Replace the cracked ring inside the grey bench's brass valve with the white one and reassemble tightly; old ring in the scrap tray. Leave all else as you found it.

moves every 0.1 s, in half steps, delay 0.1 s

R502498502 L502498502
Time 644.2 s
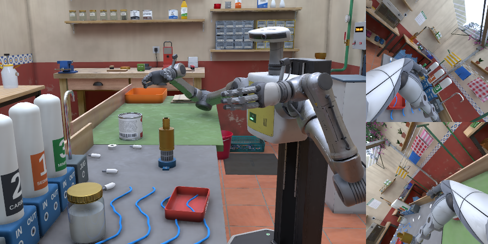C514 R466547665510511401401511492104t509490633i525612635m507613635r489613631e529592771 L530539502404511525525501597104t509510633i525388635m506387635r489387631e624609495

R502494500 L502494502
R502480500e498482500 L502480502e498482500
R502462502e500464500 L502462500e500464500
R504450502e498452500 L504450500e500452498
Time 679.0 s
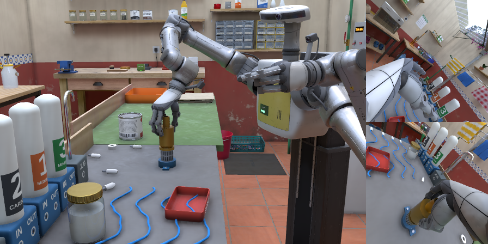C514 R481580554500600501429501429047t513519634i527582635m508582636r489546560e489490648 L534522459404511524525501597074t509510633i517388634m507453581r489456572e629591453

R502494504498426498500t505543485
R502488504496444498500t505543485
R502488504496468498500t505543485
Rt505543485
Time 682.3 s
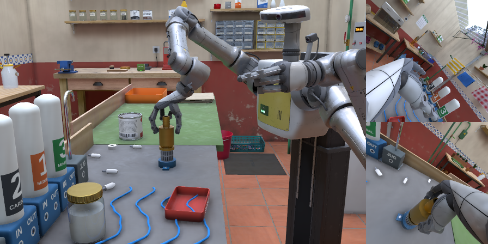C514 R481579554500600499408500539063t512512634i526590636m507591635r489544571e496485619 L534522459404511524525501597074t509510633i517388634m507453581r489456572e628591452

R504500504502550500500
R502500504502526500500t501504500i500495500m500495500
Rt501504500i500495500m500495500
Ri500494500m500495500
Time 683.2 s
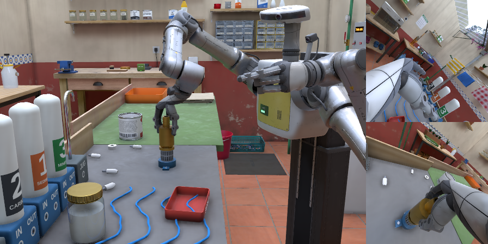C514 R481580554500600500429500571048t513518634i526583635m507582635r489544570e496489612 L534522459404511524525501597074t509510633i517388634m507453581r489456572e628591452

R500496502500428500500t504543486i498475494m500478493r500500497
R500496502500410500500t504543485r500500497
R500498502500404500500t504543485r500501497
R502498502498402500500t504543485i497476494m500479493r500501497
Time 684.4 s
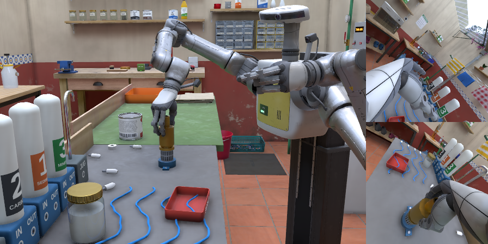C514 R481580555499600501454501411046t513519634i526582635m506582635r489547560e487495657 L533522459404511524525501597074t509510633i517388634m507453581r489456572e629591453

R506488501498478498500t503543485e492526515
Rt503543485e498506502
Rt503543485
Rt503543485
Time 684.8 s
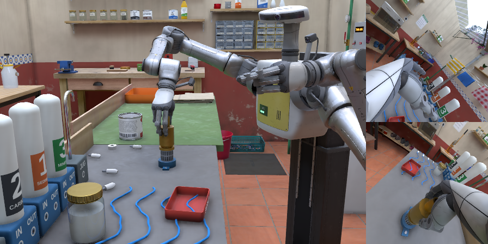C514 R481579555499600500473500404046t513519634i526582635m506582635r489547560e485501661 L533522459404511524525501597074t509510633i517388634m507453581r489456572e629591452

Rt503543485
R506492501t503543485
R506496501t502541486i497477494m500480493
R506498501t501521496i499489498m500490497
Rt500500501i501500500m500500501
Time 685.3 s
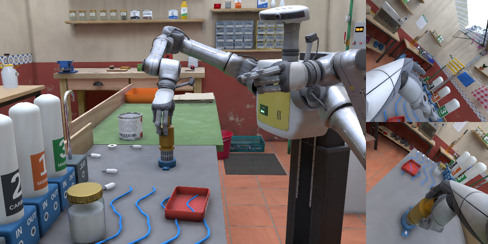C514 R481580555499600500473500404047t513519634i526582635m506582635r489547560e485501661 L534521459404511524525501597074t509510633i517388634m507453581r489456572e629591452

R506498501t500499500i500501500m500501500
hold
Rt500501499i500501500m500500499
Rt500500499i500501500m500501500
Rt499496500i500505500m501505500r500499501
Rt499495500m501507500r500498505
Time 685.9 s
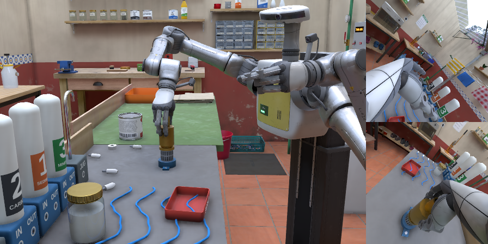C514 R481579554499600499473499404052t513516634i526585635m506584635r489547560e485502661 L534522459404511524525501597074t509510633i517388634m507453581r489456572e629591452

Rt500497500r500497507
Rm500502500r500498507
R500500504500508500500t500499500i499502500m500501500r500499506
R500498504500522500500i499501500
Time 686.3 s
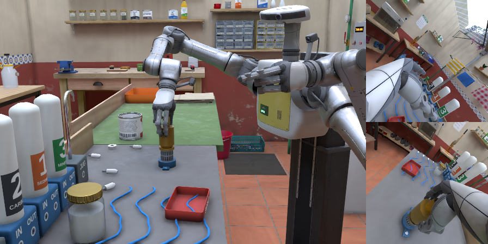C514 R481579554500600500472500404061t512512634i526589635m506590635r489544567e485502661 L534522459404511524525501597074t509510633i517388634m507453581r489456572e629591452

R504498502502544500500m501500500r500500503
R504498502502564500500
R502496502500578502500
R500498502500590502500
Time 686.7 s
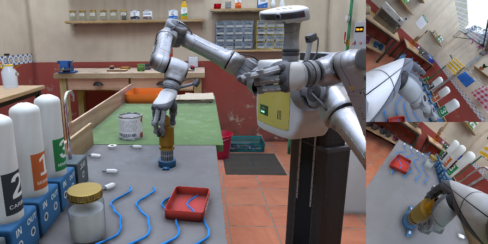C514 R481580554501600500445501416063t512511634i525590635m507591635r489543571e488492654 L534522459404511524525501597074t509510633i517388634m507453581r489456572e629591452

R500498502500596502500m499500500e526460403
R500498502502598502500
R502498502502598502500
R502498502502598502500e523494397
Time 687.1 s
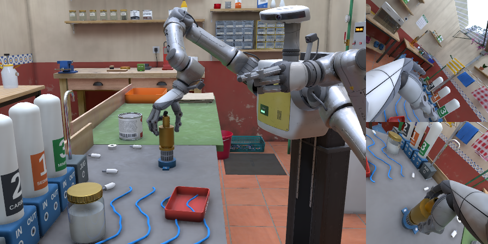C514 R481580554501600499405501470063t512511634i525590635m507591635r489543571e493484637 L534522459404511524525501597074t509510633i517388634m507453581r489456572e628591452

R502498504502598502500
R502498504502598502500
R502500504502592500500t500503500i500498500m500498500
R502500502502572500500t501505500i500495500m500495500
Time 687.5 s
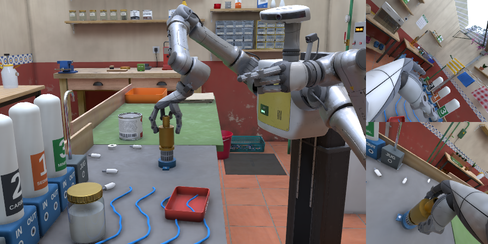C514 R481579554500600499408500540063t512511634i525590635m506591635r489543571e497484618 L534522459404511524525501597074t509510633i517388634m507453581r489456572e628591452

R502500502502548500500t501505500
R502500504500524500500t501504500i500495500m500495500
Rt501504500i500495500m500495500
Ri501500500m500495500
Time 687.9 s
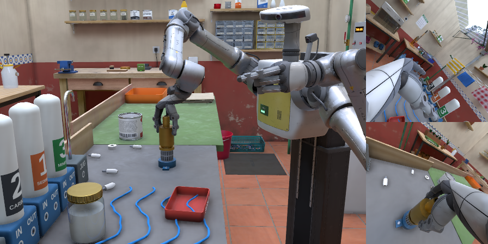C514 R481580554500600500430500572053t513516634i525585635m506586635r489543571e498488611 L534522459404511524525501597074t509510633i517388634m507453581r489456572e628591452

Rt500499500i500501500m500498500
R502498502t501513498i499493499m500494498r500500499
R502498502500490500500t502529494i498484498m500487496r500500497
R502498502500476500500t504543486i498477495m500479493e503490506
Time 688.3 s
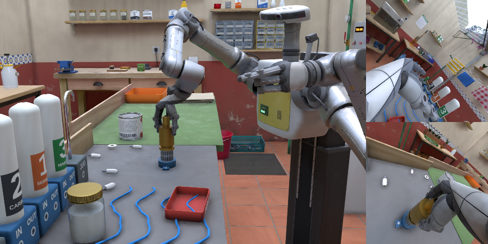C514 R481580554500600500430500571049t513518634i526584635m506583635r489543571e498488611 L534522459404511524525501597074t509510633i517388634m507453581r489456572e628591452

R502498504500452500500t504542486r500500497
R500498504500426500500t504543485i498476494m500478492r500500497
R500496504500408500500t504542486r500500497
R500496502500404500500t504542485r500500497e486488576
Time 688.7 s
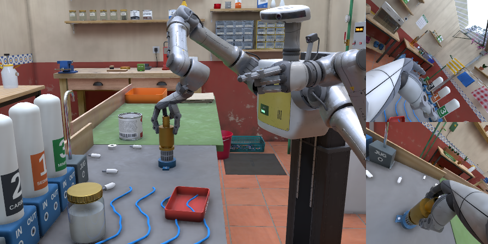C514 R481580554500600500407500536046t514520634i527583635m507582635r489543567e497484617 L534522459404511524525501597074t509510633i517388634m507453581r489456572e628591453

R500498502500404500500t504542485r500501497
R502498502500402500500t504543485i497477495m499478493r500501497e480506591
R502498502498402498500t504543485r500501497
R502498502498404498500t504543485
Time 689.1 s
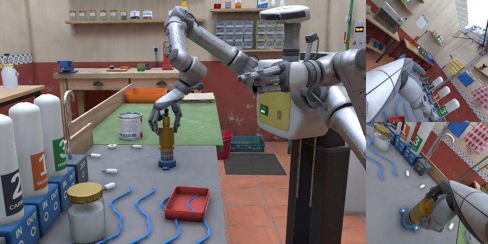C514 R481579555500600501406500465046t514520634i527583635m506582635r489544563e494483634 L534521459404511525525501597074t509510633i517388634m507453581r489456572e628591452

R502498502498408500500t504543485r500501498e477538585
R504498502500412500500t504542485
R504496502500420500500t504543485r500502499
R504492502498436498500t504542485
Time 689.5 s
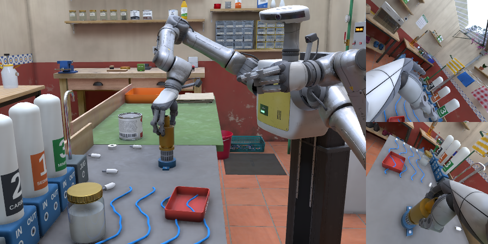C514 R481579554500600501448501414046t514520634i526583635m506582635r489545561e489490653 L533522459404511524525501597074t509510633i517388634m507453581r489456572e628591453

R500490504498456498500t504542485
Rt504543485
R500494502498494500500t504543485
R502496502t504543485
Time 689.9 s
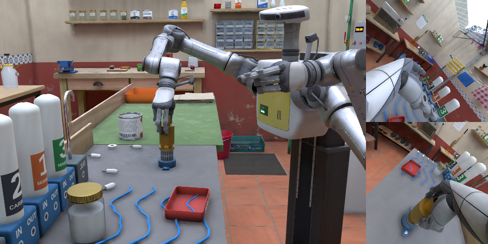C514 R481578554500600500473500404046t514520634i527583636m506582635r489547560e485500661 L533522459404511524525501597074t509510633i517388634m507453581r489456572e629591452

Rt504543485
Rt504543485
Rt504543485
Rt504543485
Rt504543485
Rt504543485
R502496502t504543485
Rt504543485
Rt504543485
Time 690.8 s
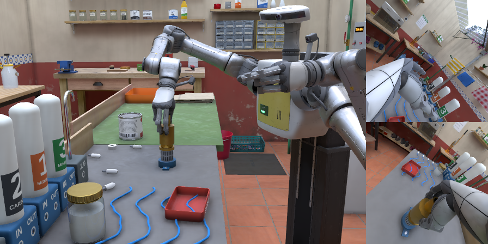C514 R481578554500600500473500404046t514520634i527583636m506582635r489547560e485501661 L534522459404511524525501597074t509510633i517388634m507453581r489456572e628591452

Rt504543485
Rt504543485
Rt504543485
Rt504543485
Rt504543485
Rt504543485
Rt504543485
Rt504543485
Rt504543485
Rt504543485
Rt504543485i496476494
Rt504543485
Rt504543485
Rt504543485m501478493
Rt503543485
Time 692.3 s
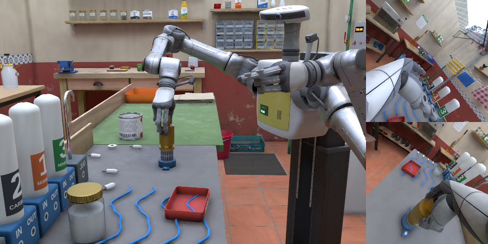C514 R481578554500600500473500404046t514520634i525583635m506582635r489547560e485501661 L534522459404511524525501597074t509510633i517388634m507453581r489456572e628591452

Rt503543485
Rt503543485
Rt503543485
Rt503543485
Rt503543485
Rt503543485
Rt503543485
Rt503543485
Rt503543485
Rt503543485
Rt503543485
Rt503543485
Rt503543485
Rt503543485
Rt503543485
Rt503543485
Rt503543485
Rt503543485
Rt503543485
Rt503543485
Rt503543485
Rt503543485
Rt503543485
Rt503543485m499478493
Rt503543485
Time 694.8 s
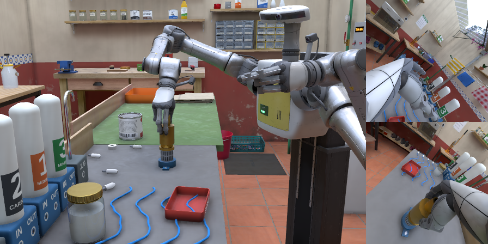C514 R481578554500600500473500404046t514520634i526583635m507582635r489547560e485501661 L534522459404511524525501597074t509510633i517388634m507453581r489456572e628591452

Rt503543485
Rt503543485
Rt503543485
Rt503543485
Rt503543485
Rt503543485
Rt503543485
Rt503543485
Rt503543485
Rt503543485
Rt503543485
Rt503543485
Rt503543485
Rt503543485
Rt502543485
Rt502543485
Rt502543485
Rt502543485
Rt502543485
Rt502543485
Rt502543485
Rt502543485
Rt502543485
Rt502543485
Rt502543485
Rt502543485
Rt502543485
Rt502543485
Rt502543485
Rt502543485i498477495
Rt502543485
Rt502543485
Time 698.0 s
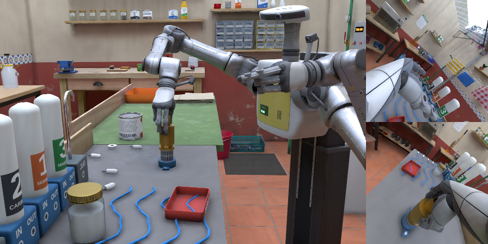C514 R481578554500600500473500404046t514520634i526583636m506582635r489547560e485501661 L534522459404511524525501597074t509510633i517388634m507453581r489456572e628591452

Rt502543485
Rt502543485
Rt502543485
Rt502543485
Rt502543485
Rt502543485
Rt502543485
Rt502543485
Rt502543485
Rt502543485
Rt502543485
Rt502543485i497477494
Rt502543485
Rt502543485
Rt502543485
Rt502543485
Rt502543485
Rt502543485
Rt502543485
Rt502543485
Rt502543485
Rt502543485
Rt502543485
Rt502543485
Rt502543485
Rt502543485
Rt502543485
Rt502543485
Rt502543485
Rt502543485
Rt502543485
Rt502543485
Rt502543485
Rt502543485
Rt502543485
Rt502543485
Rt502543485
Rt502543485
Rt502543485
Rt502543485
Rt502543485
Rt502543485
Rt502543485
Rt503543485
Rt503543485
Rt503543485
Rt503543485i496476494
Rt503543485
Rt503543485
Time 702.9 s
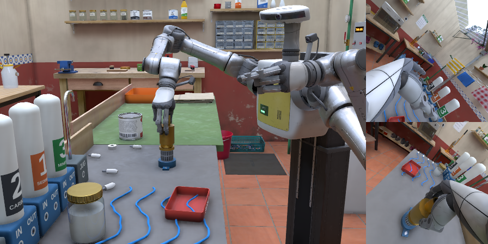C514 R481578554500600500473500404046t514520634i526583635m507582635r489547560e485501661 L534522459404511524525501597074t509510633i517388634m507453581r489456572e628591452

Rt503543485
Rt503543485
Rt503543485
Rt503543485
Rt503543485
Rt503543485
Rt503543485
Rt503543485
Rt503543485
Rt502543485
Rt502543485
Rt502543485
Rt502543485
Rt502543485
R502494504t502543485m500479493 L501496506t501496501i500507501
R502484504t502543485 L494494519498502496500t501492501i499510501
R502474502t502543485 L486490538495506492500t502490501i500512501
R502470502t502543484 L476484561493510489500t502490500i500511500
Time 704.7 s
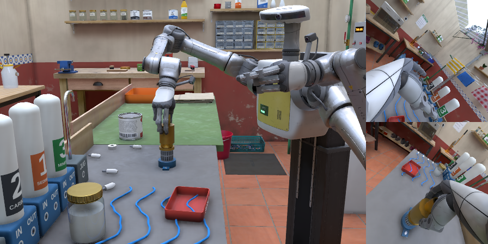C514 R481577554500600500473500404046t514520634i526583635m507582635r489547560e485500661 L533521460404512525525501597066t509506634i517395635m507453581r489456572e628589452

R502466504t502543485 L466482580492512485500t502491500i500511500
R500464504t502543485 L458486595490514483500t502491500i500510500e452402461
R501460506t502543485 L455492603490516481500t502490500i500510500e444398464
R503452510500502500500t502543485 L453500604490516479500t502490500i500511500e436392471
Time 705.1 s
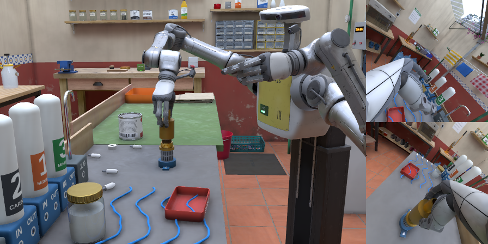C514 R481571554500600500473500404046t514520634i526582635m507582635r489547560e486498663 L526519476408523532533503594047t511494634i516409635m507453581r489456572e621573444

R507446523500506500500t502543485 L455508603488516479500t502491500i500511500e428394482
R514454553500512500500t502543484e527470547 L457516601488516481500t502491500i500511500e417412493
R517466583500518500500t502543484e538470570 L457522603490518481500t501492500i499507500e396434503
R521474596500522498500t502543485e543478584 L457528603490518479500t501493500i499505500e377456515
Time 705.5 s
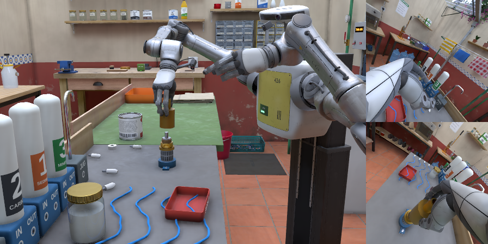C514 R482561560500600500468500405046t514520634i526582635m507582635r489547560e491493669 L516522497416539539544505590028t513482634i517422636m507453581r489456572e606551440

R519476601500522498500t502543485e548486587 L457536601490516479500t501492500i500504500e368474526
R519476601502522500500t502543485 L456544595490516481500t500496499i501508499m500500499r500500499e375488536
R521476600502522500500t502543485 L460552591490514483500t500501500i500501500m500499500e388492540
R523474598502522500500t502543485 L463560585490514485500t500499500i499500500e412488538
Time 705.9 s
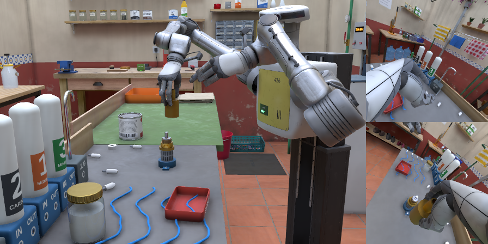C514 R486556580500600500454500411046t514520634i526582635m507582635r489547560e501489688 L506531518428553544554504584016t515473634i516429635m507453580r489456572e580544445

R521474596502522500500t502543485e559514584 L468566578492512485500t500495499i500504499e424502538
R520476588500522500500t502543485e556514574 L471574570493512487500t502481495i503519494m500500497r500500498
R516480575500518500500t502543484e549518561 L473582563493510489500t500499500i500499500m500501500r500500501
R512488553502512498500t502543484e535518540 L474590557495508489500t499503502r500500501
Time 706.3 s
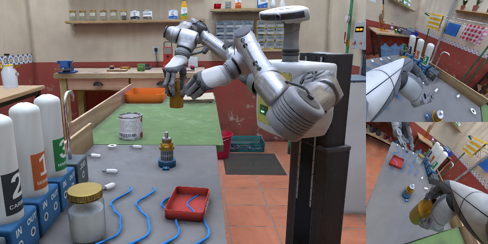C514 R490552601499600499440499420046t514520634i526582635m507582635r489547560e515492707 L499546535438563547562503578007t516467633i517436634m507452580r489456570e561544453

R507490531502508498500t502543485e520510522 L476590553495508489500m500500502
R505494513t502543485 L479584547495508490500
Rt502543485 L484570538497506492500
Rt502543484 L491550527497504494500
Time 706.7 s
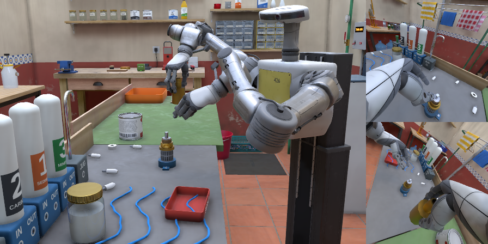C514 R491550609500600499434500424046t514520634i526582635m507582635r489547560e521495714 L493565547447570547567501574013t515470635i516429635m507453581r489456571e551555461

Rt502543484 L496530517
Rt502543485 L499514508500502498500
Rt502543485
Rt502543485
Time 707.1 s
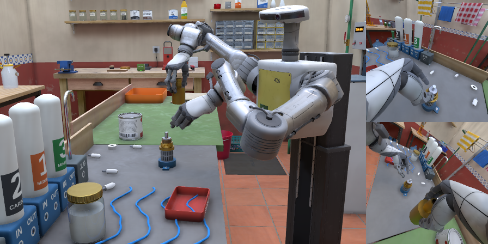C514 R491550609500600500435500424046t514520634i526582635m507582635r489547560e521495714 L491573552450572547569500573013t515470635i516429635m507453581r489456571e548559465

Rt502543484 L504498498
Rt502543484
Rt502543485
Rt502543485
Rt502543485
R502496498t502543484 L504496500
Rt502543484 L506496497
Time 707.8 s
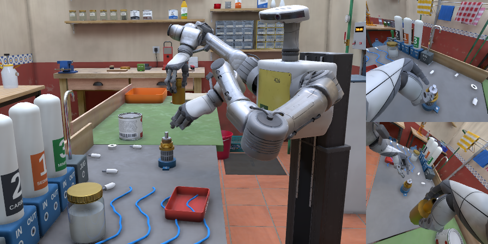C514 R491550609500600500435500424046t514520634i526582635m507582635r489547560e521495714 L491574552450573548569500572013t515470635i516429635m507453581r489456571e549559465

R504496498t502543484
Rt502543485
Rt502543485 L502498500
Rt502543485
Rt502543484 L496502500
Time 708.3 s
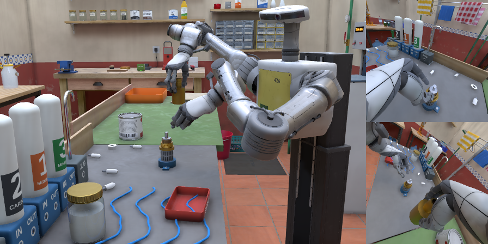C514 R491550609500600500435500424046t514520634i526582635m507582635r489547560e521495714 L492573551450572548569500572013t515470635i516429635m507453581r489456571e549559464

Rt502543484 L486510502
Rt502543484 L474518501
Rt502543485 L466524502
Rt502543485 L468524503
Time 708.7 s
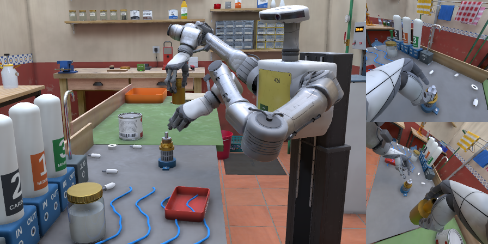C514 R491550609500600500435500424046t514520634i526582635m507582635r489547560e521495714 L488576552450573548569500572013t515470635i516429635m507453581r489456571e548561465

Rt502543484 L478522504
Rt502543484 L489518505
Rt502543484 L495516507t501497499
Rt502543485 L498512504t501494499i500503500
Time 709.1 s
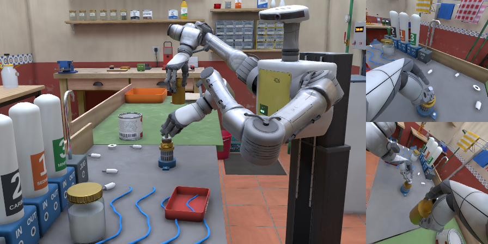C514 R491550609500600500435500424046t514520634i526582635m507582635r489547560e521495714 L482581553450573548569500572013t515470635i516429635m507453581r489456571e548564467

Rt502543485 L500506502t501494500i500504500
Rt502543484 Li500504500
Rt502543484 Lt500497500i500504500
Rt502543484 Lt501496500i501504500
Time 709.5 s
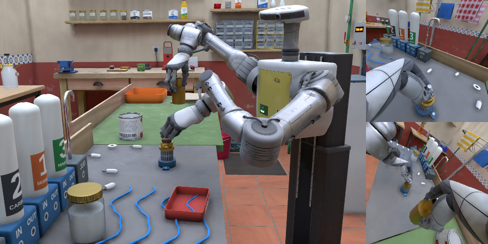C514 R491550609500600500435500424046t514520634i526582635m507582635r489547560e521495714 L482583554450573548569500572006t516464634i516433635m507453581r489456571e548565467

Rt502543484 Lt501496500i501505500
Rt502543484 Lt500498500i500505500
Rt502543485 Lt500498499i500502499
Rt502543485 Lt501491497i501508497m500500498r500500498
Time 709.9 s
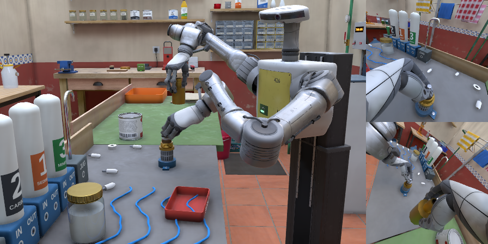C514 R491550609500600500435500424046t514520634i526582635m507582635r489547560e521495714 L482583554450572548569500572002t516462635i517436636m507453581r489456571e548565467

Rt502543484 Lt501484495i502513495m500500496r500500497
Rt502543484 Lt502482494i503515494r500500497
Rt502543484 Lt502483494i503516494m500500497r500500497
Rt502543484 Lt502484494m500500497r500500497
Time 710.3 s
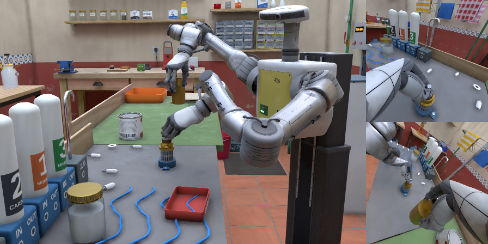C514 R491550609500600500435500424046t514520634i526582635m507582635r489547560e521495714 L482583554450573548569500572000t517461634i517437635m507453577r489456569e548565467

Rt502543484 Lt501484494m500500497r500500497
Rt502543484 L504488498t501484494m500500497r500499497
Rt502543485 L504474498t501484494m500500497r500499497
Rt502543485 L515468486t501484494m500500497r500499497
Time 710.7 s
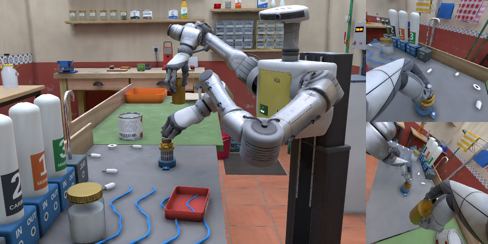C514 R491550609500600500435500424046t514520634i526582635m507582635r489547560e521495714 L482582553450572548569500572000t517461634i518437635m507452574r489456565e547565467

Rt502543484 L531474470t501484494m500500497r500499497e525490475
Rt502543484 L547506455t501484494m500500497
Rt502543484 L556546446t501484494m500500497r500499498
Rt502543484 L551578450t501484494m500499498r500499499
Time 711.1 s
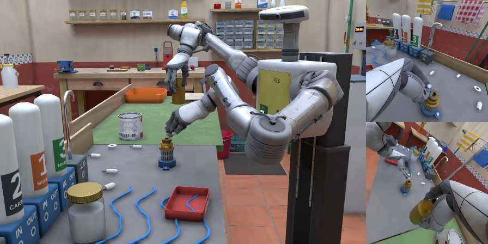C514 R491550609500600499435500424046t514520634i526582635m507582635r489547560e521495714 L487579548450573547569500572000t517461634i518437635m507452570r489455561e553563462

Rt502543484 L538594462t501484494
Rt502543484 L525590475t501484494m500499499
Rt502543484 L518576484t501484494
Rt502543484 L511554493t501484495
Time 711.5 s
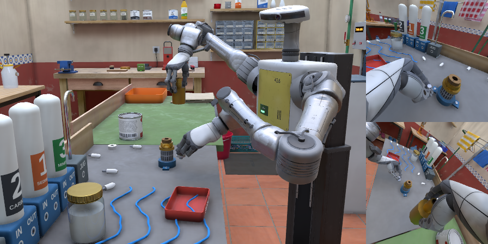C514 R492550608500600500435500424046t514520634i526582635m507582635r489547560e521495714 L495597540450572548569500572000t517460634i518437635m507451568r489454560e569572454

Rt502543484 L506532497t501485495i502514495
Rt502543484 L502516500t501493498i501507498
Rt502543484 L502506500t500500499i500499500
Rt502543484 Lt500501500
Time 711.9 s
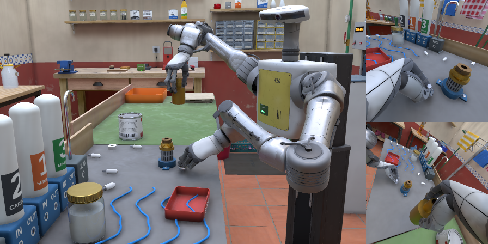C514 R491550608500600500435500424046t514520634i526582635m507582635r489547560e521495714 L496605539450572548569500572001t517461634i518437635m507451568r489454560e574577454

Rt502543484
Rt502543484 Lt500501500i500499500
Rt502543484 Lt500501500i500498500
Rt502543484 Lt499506500i499495500m500500502r500501502
